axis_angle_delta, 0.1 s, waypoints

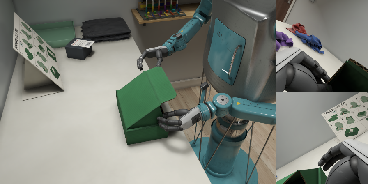R 380 -156 148, 46 84 -30, 88 -47 5, 50, tips 15 15 125, 21 79 126, 4 79 126. L 410 115 103, 80 -54 -25, -56 -83 -1, 2, tips 15 -37 124, 22 -54 125, 4 -54 125. Base. Camera 640 700 722, -19 -76 -62, -97 25 -1

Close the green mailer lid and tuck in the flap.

right position: 1.6 -0.1 3.7; rotation: -0.14 -0.09 0.99 20.3; gripper: 5.2; thumb: 0.0 -0.2 0.0; index: 0.0 0.1 0.0; middle: 0.0 0.1 0.0
left position: 0.0 0.0 0.0; rotation: -0.06 0.69 -0.72 0.7; gripper: 0.0; thumb: 0.1 -1.6 -0.6; index: -0.1 1.0 -0.4; middle: 0.1 0.5 -0.2
base: 0.1 0.0 0.0
